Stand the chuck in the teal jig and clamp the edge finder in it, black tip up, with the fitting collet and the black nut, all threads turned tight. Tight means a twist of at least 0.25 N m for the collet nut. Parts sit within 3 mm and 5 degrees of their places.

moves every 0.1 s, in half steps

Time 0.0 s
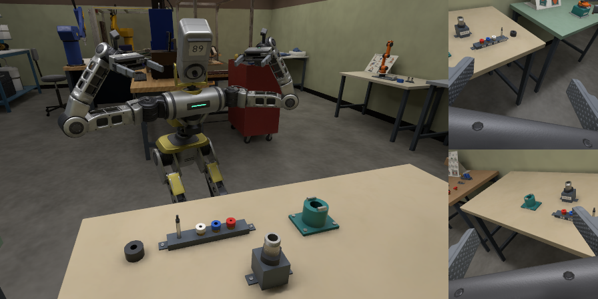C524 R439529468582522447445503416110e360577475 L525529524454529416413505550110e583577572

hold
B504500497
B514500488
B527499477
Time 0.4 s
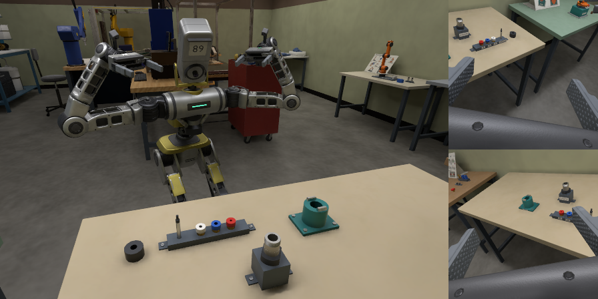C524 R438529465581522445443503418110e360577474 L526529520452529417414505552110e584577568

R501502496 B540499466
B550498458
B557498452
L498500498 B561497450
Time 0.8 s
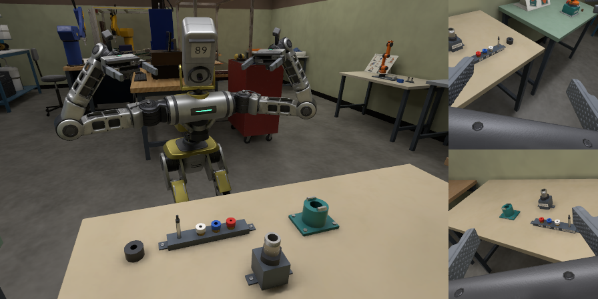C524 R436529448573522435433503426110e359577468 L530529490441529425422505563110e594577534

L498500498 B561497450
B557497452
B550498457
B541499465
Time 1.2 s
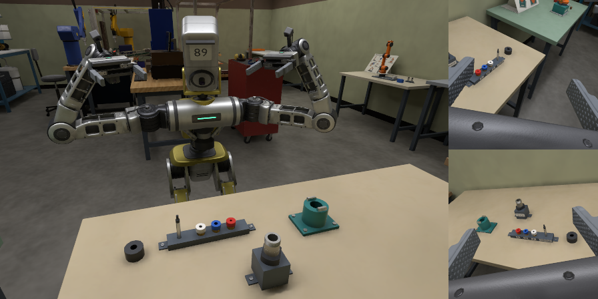C524 R431529430563522425423503436110e358577461 L530529459431529434432504573110e599577492

B529499475
B516499486
L501498506
hold
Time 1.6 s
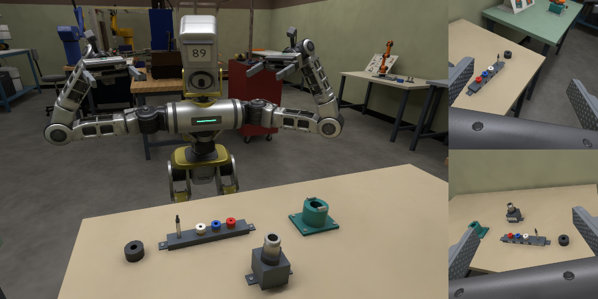C524 R429529426560522423421503439110e357577459 L529529451429529436435505575110e600577477

L502500502
hold
hold
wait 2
L499500496502500500500
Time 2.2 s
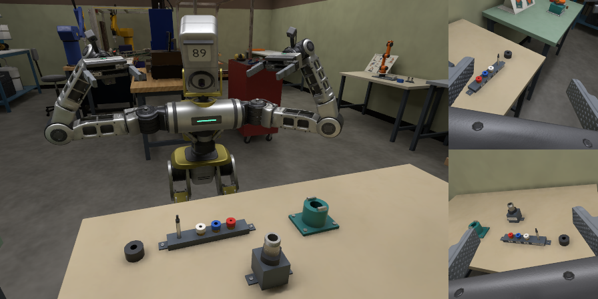C524 R429529426560522423421503439110e357577459 L529529452429529436434505575110e600578478

L499498485505498503500
L498496471508496508500
L496494456514494511500e487498476
L494496437522492513500e483496467
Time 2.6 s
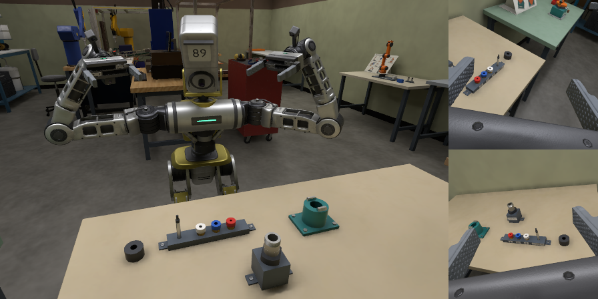C524 R429529426560522423421503439110e357577459 L529528445429530436432496574110e598577475

L488500419527490514500e479494466
L485508404531486515500e473492465
L480520391533480516500e468492462
L472534379536476512500
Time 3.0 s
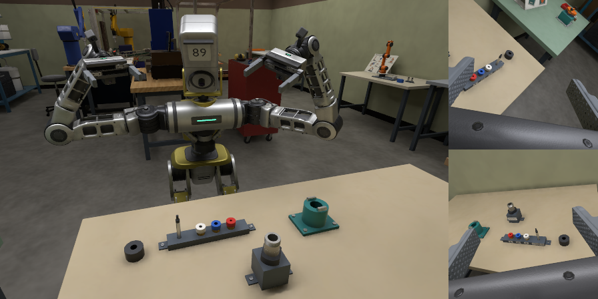C524 R429529426560522423421503439110e358577458 L526530428431536437428475565110e593575467

L466548369539472509500
L463564364540466505500
L463582364537462498500
L466596371532458493500
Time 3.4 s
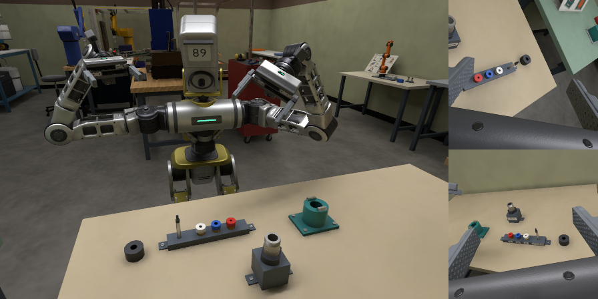C524 R429529426560522423421503439110e357577459 L518544395446554436417454532110e582573456

L472602379528454486500e449482464
L483606387521452480500e444478465
L494602400514452474500e444482469
L506594411506454473500e443484471
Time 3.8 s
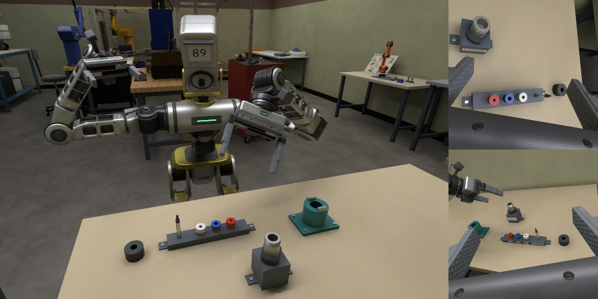C524 R429529426560522423421503439110e357577459 L514568371478571434407465493110e570569448

L515578424499456469500e442484475
L525564434493458468500e447486480
L529546445489464469500e451486483
L531528454486470470500e458488488
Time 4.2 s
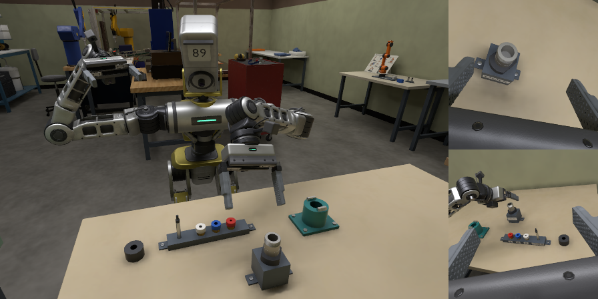C524 R429529426560522423421503439110e357577459 L519582356516570430407486465110e558566443

L529514462484474472500e461490491
L526504469483478476500e465492492
L521496478486484480500e473492494
L516496485491490486500e481496496
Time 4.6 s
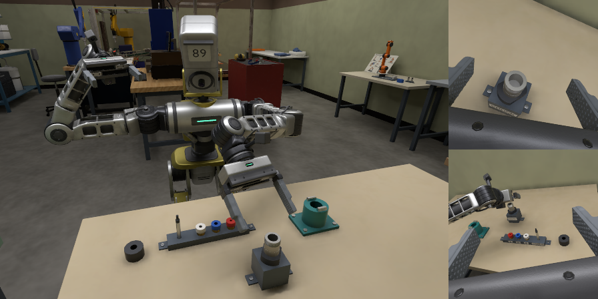C524 R429529426560522423421503439110e357577459 L524584349540557428413498451110e550564441

L508496492494494492500e488498497
L503498497
hold
hold
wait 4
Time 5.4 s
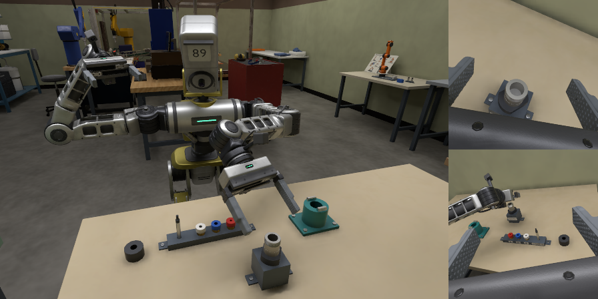C524 R429529426560522423421503439110e357577459 L525583348543553427414500449110e549563441

L505522497498500498474
L508542494498500498460
L509556490500500500460
L507556489500500500482
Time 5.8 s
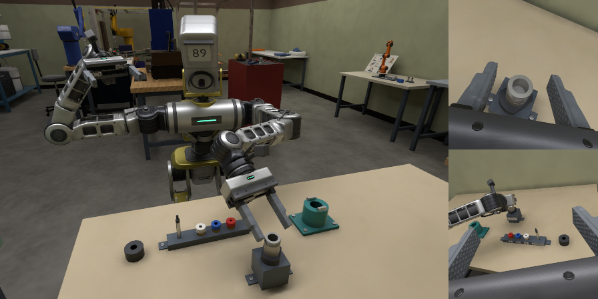C524 R429529426560522423421503439110e357577459 L527591346544553427414500449059e550567441

L506548493
L503536497
L500518500
hold
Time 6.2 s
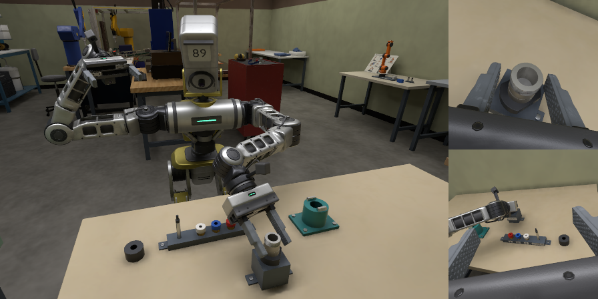C524 R429529426560522423421503439110e357577459 L527599345544552427414500448052e550571440

L500500500
L500500500500500500460
L500500500500500500460
L500502500500500500462
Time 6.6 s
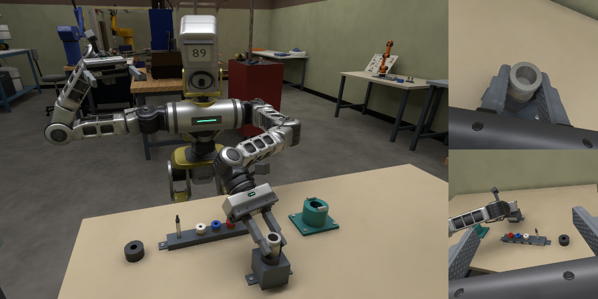C524 R429529426560522423421503439110e357577459 L527599345544552427414500449031e550571440

hold
hold
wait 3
L500478500
L500450500
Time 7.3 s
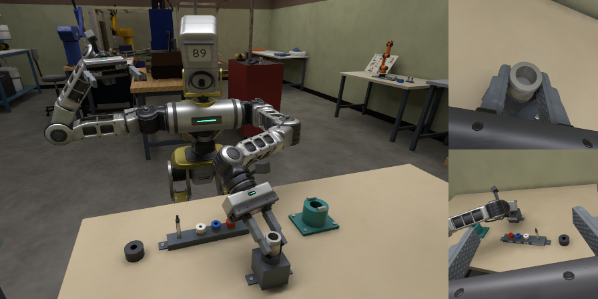C524 R429529426560522423421503439110e357577459 L527597345544553428414501448031e550571440

L500420500
L501412506498502500500
L514422518498512500500
L530442531498522500500
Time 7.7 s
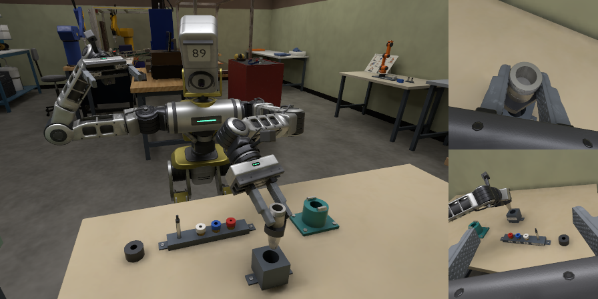C524 R429529426560522423421503439110e357577459 L529580348539553425411500454031e553563442

L542468542500530500500
L544486549500534500500
L547496554500536500500
L547498554500536500500
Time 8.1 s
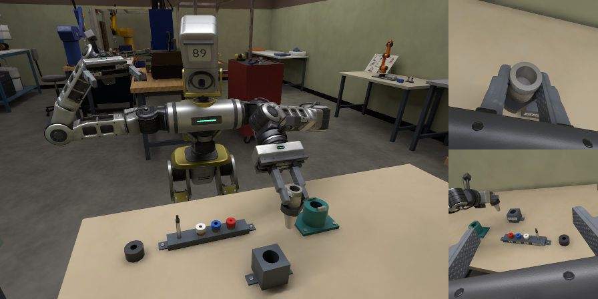C524 R429529426560522423421503439110e357577459 L539578359519553417402500478031e576563453

L545496553500536500500
L545496555498536500500
L544498557498538500500
L544498557500538498500e563510584
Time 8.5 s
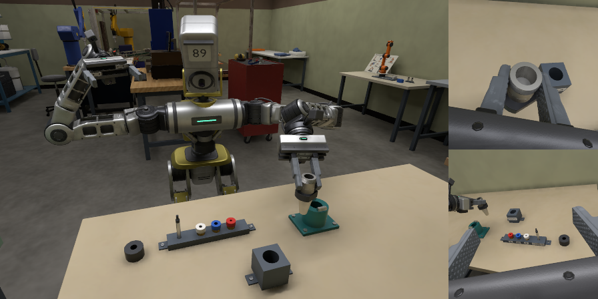C524 R429529426560522423421503439110e357577459 L549577371496553415400500505031e594568469

L545496555500536500500
L544496557500536500500
L546498558500536500500
L543500553498534500500
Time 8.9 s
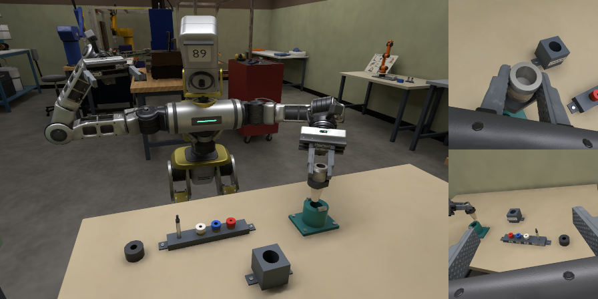C524 R429529426560522423421503439110e357577459 L559577383473553420405500532031e604571487

L528512537498524500500
L514524520498512502500
L505518507500506502500
L502504502500502500500
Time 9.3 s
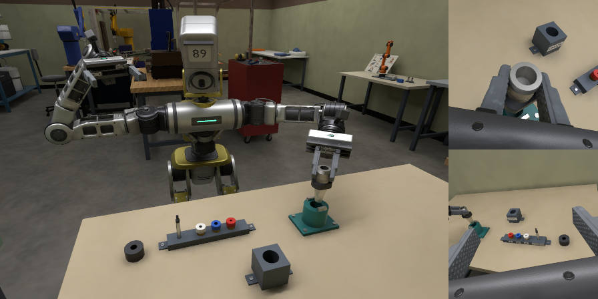C524 R429529426560522423421503439110e357577460 L562581387466553422408500540031e606574494

hold
hold
L498498502
L495498503
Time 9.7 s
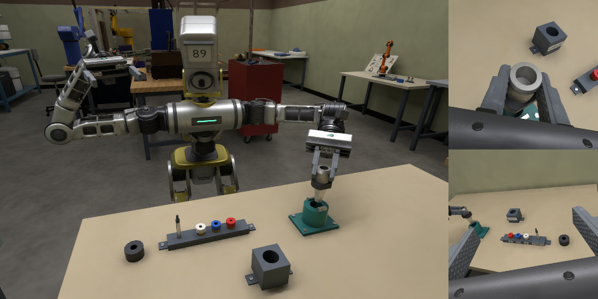C524 R429529426560522423421503439110e357577460 L562581387466553422408501540031e606574494

L495502503
L498510502
L500526500
L502538500
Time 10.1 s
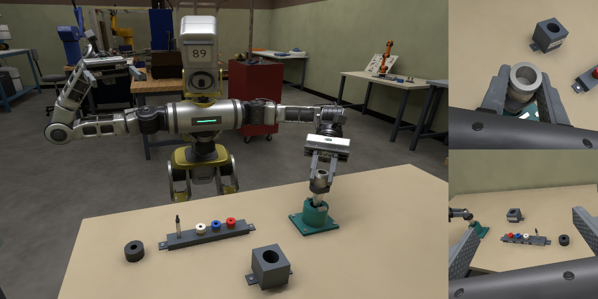C524 R429529426560522423421503439110e357577460 L561586387466553422408501540031e606575494

L502542502
L500540502
L500532502
L500526502
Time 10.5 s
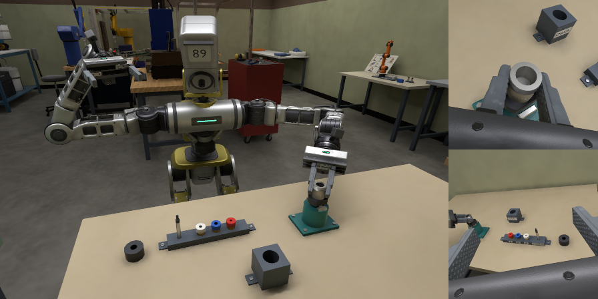C524 R429529426560522423421503439110e357577460 L561594387466553422408501540031e607577496

L500518502
L500516500
L500508500
hold
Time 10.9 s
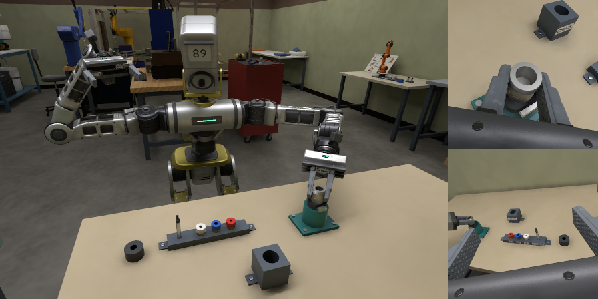C524 R429529426560522423421503439110e357577460 L561597387466552422408501540031e607578496

hold
L500504500500500500525
hold
hold
hold
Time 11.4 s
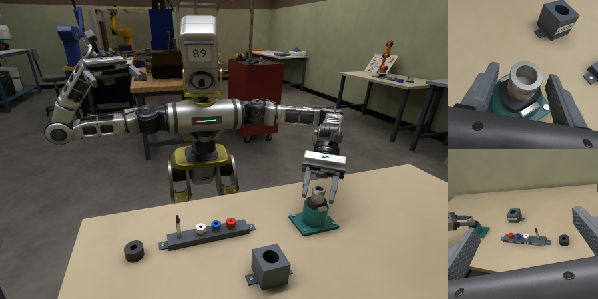C524 R429529426560522423421503439110e357577459 L561597387466552422408501540056e607579497

hold
hold
L501476504
L502452509e500480502
L498432510
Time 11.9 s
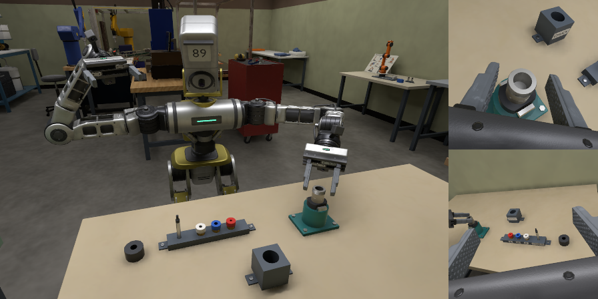C524 R429529426560522423421503439110e357577459 L562590388466552422408501540056e607577497

L486426507502502500497
L457436500502502498500
L426452491502502498497
L409468485502504498500
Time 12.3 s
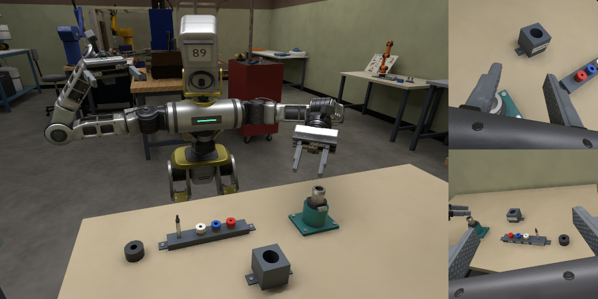C524 R429529426560522423421503439110e357577459 L550578388465554423409500542050e605572490

L403482484502504498497
L401496484502502498500e468476435
L401508484502502498497
L403518484502504498500
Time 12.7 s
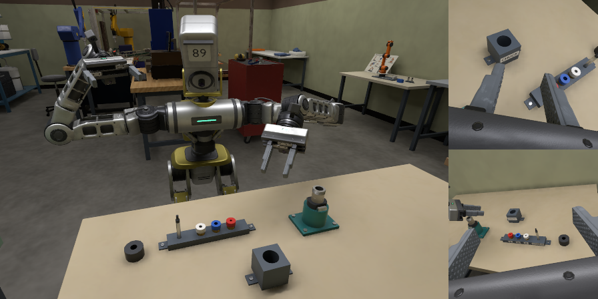C524 R429529426560522423421503439110e357577459 L528578384464556425410501544044e598567476

L405528485504504499497
L409536485
L413544486502502500500
L419550488e454510450
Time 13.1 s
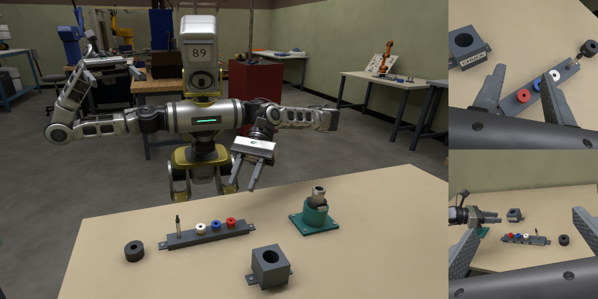C524 R429529426560522423421503439110e357577459 L508586381463558427411500545041e588568462

L427550487502502498497e456508457
L443544491
L459534493500502500500
L478518497
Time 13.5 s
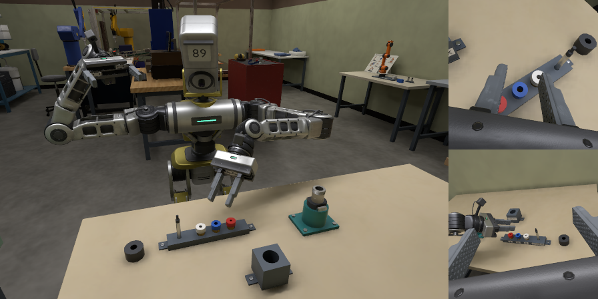C524 R429529426560522423421503439110e357577459 L497595379462559428412500547038e580571454

L494506501
hold
hold
L500500500
hold
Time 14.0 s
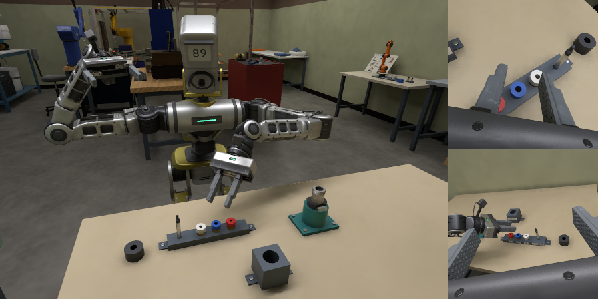C524 R429529426560522423421503439110e357577459 L497595379462559428412500547038e579571454

L498512498500500500496
L494534492
L492552490500500500496
L492556490
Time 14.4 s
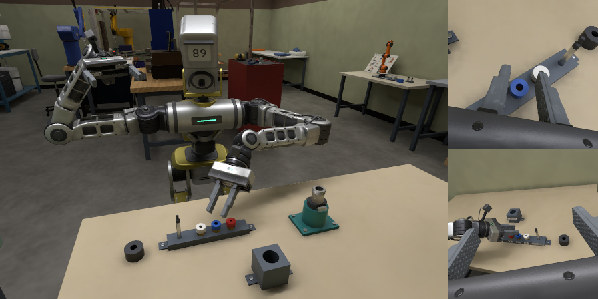C524 R429529426560522423421503439110e357577459 L495604377462559428412500547030e578575453

L495548493
L499536496
L500520500
L500508500
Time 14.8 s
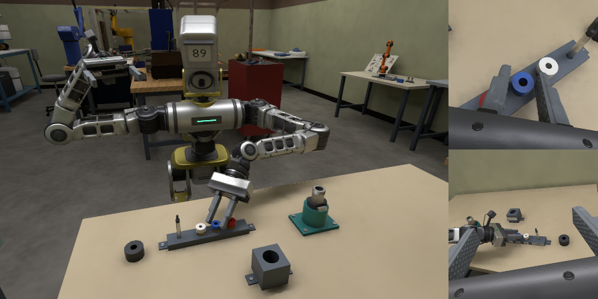C524 R429529426560522423421503439110e357577459 L495610376462559428412500547030e578580453

L500502500
hold
L500500500502500500470
hold
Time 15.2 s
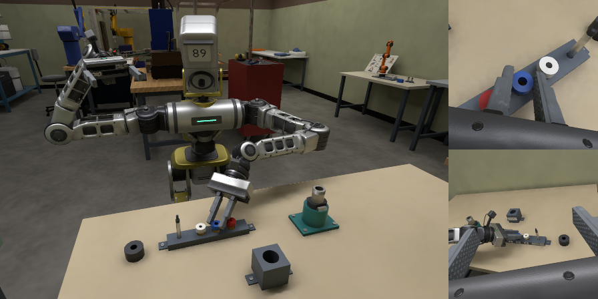C524 R429529426560522423421503439110e357577459 L495610376462559429412500547023e578580453

hold
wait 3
L500474500e498478498
L502450500e502464500
L518432504498498500500
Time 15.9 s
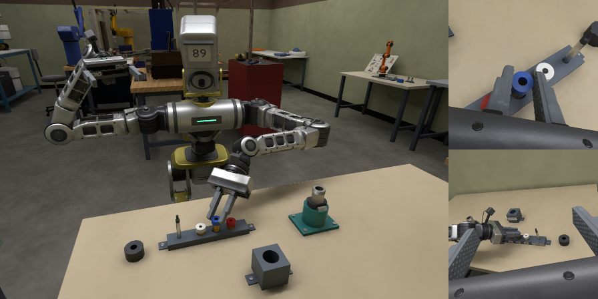C524 R429529426560522423421503439110e357577459 L495605376462559429412500547024e578576453

L537428507496494501500
L563436512494488501500
L583450515493484503500
L593456515493482503500e554486553
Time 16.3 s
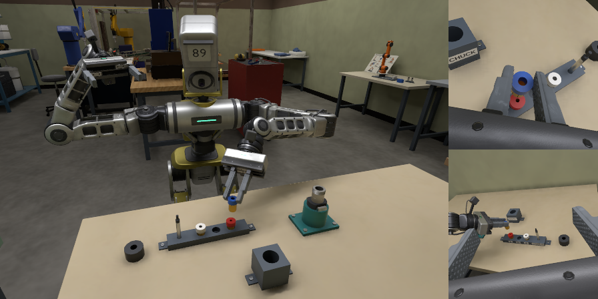C524 R429529426560522423421503439110e357577459 L508591379468556423408501539024e586571460

L593458515493482503500e551484557
L593456517493482503500
L594458517493482503500
L597462516494482501500
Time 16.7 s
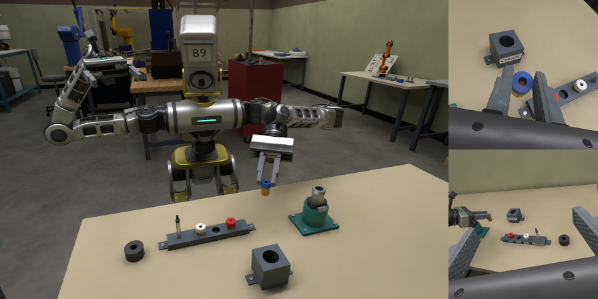C524 R429529426560522423421503439110e357577459 L529582383478551417403500526024e596569473

L596468518494484501500
L598476518493484503500
L598486518493484503500e531502571
L593498517494486501500
